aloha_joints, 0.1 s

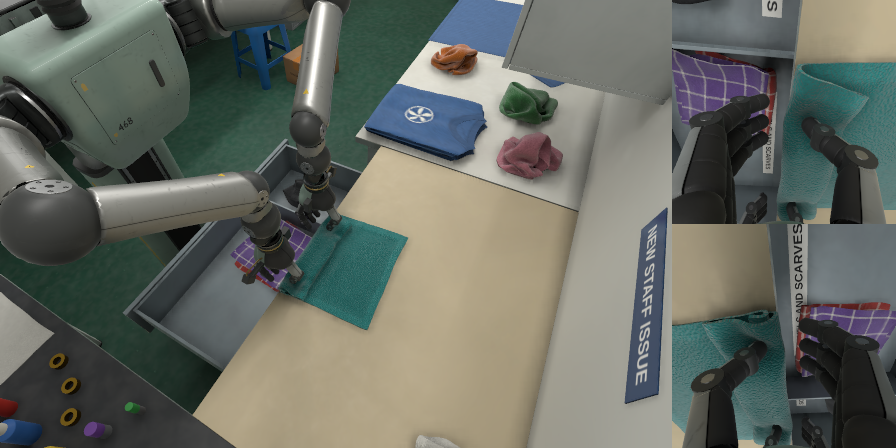R joints 103 17 -125 104 -56 4 -4, 483 -72 807, 1 3 -100, -100 0 -1, 33, tips 0 -27 145, 23 24 147, 0 24 147, -23 24 147. L joints 104 22 -126 106 -56 4 -8, 482 108 807, 0 -2 -100, 100 0 0, 34, tips 0 28 145, 23 -24 147, 0 -24 147, -23 -24 147. Torso joints 693. Base. Camera 832 -357 1592, -32 49 -81, 87 49 -4
[1.809, 0.379, -2.196, 1.852, -0.979, 0.075, -0.144, 0.27, 0.000, 0.028, 0.145, 0.023, -0.024, 0.147, 0.000, -0.024, 0.147, -0.023, -0.024, 0.147, 1.800, 0.293, -2.176, 1.823, -0.971, 0.072, -0.078, 0.26, 0.000, -0.027, 0.145, 0.023, 0.024, 0.147, 0.000, 0.024, 0.147, -0.023, 0.024, 0.147, 0.693, 0.000, 0.000, 0.000]

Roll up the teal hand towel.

[1.804, 0.383, -2.196, 1.867, -0.981, 0.074, -0.137, 0.24, 0.000, 0.024, 0.145, 0.023, -0.023, 0.147, 0.000, -0.024, 0.147, -0.023, -0.024, 0.147, 1.797, 0.296, -2.174, 1.839, -0.974, 0.069, -0.067, 0.24, 0.000, -0.024, 0.144, 0.023, 0.024, 0.147, 0.000, 0.024, 0.147, -0.023, 0.023, 0.147, 0.692, 0.000, 0.000, 0.000]
